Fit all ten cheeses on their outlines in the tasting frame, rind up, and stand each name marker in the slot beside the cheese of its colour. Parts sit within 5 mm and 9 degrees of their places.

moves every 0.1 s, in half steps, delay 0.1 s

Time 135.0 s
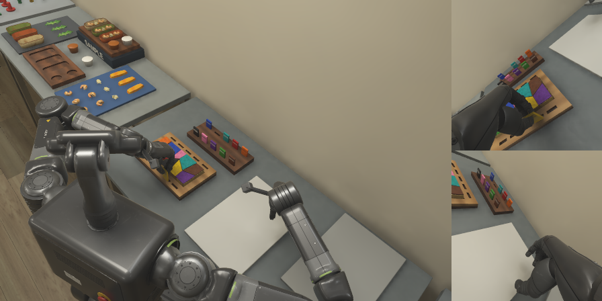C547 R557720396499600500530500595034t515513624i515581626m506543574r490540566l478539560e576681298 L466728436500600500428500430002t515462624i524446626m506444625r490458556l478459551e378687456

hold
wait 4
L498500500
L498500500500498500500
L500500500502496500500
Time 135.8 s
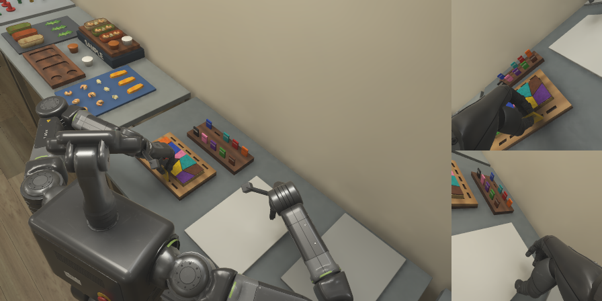C547 R557720396499600500530500595034t515513624i515581626m506543574r490540566l478539560e576681298 L466728436500600500428500430002t515462624i524446626m506445625r490457556l478459551e378688456

L502498502504492499500
L502500502504490499500
L502502500504490499500
hold
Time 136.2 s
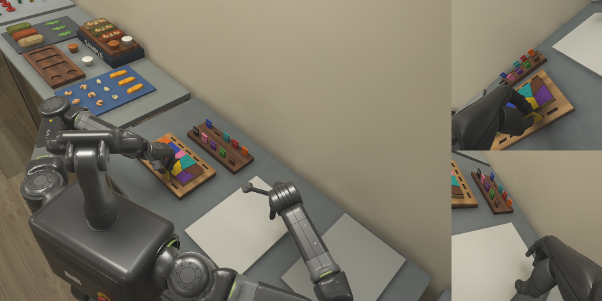C547 R557720396499600500530500595034t515513624i515581626m506543574r490540566l478539560e576681298 L466728436500600502432502427002t515462624i524446626m506445625r490457556l478459551e380688456

L500502500502496500500
L498504502
L498506502
L498508500
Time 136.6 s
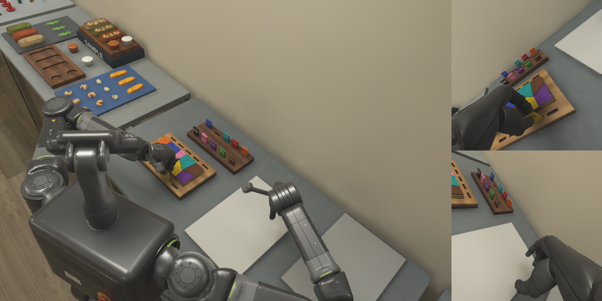C547 R557720396499600500530500595034t515513624i515581626m506543574r490540566l478539560e576681298 L467729436500600504434503425002t515462624i524446626m506445625r490457556l478459551e382688457

L498510500
L498510500
L498508500
L498504500
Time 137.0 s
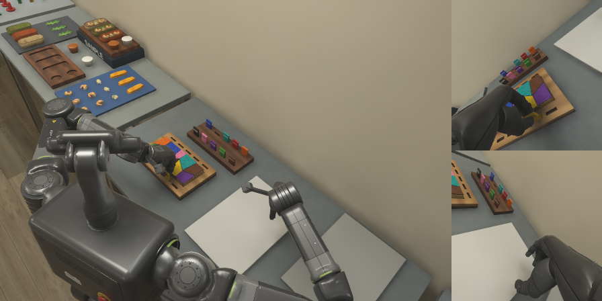C547 R557720396499600500530500595034t515513624i515581626m506543574r490540566l478539560e576681298 L467731436500600504434503425002t515462624i524446626m506445625r490457556l478459551e382689457

L498502500
hold
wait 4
L500500502
hold
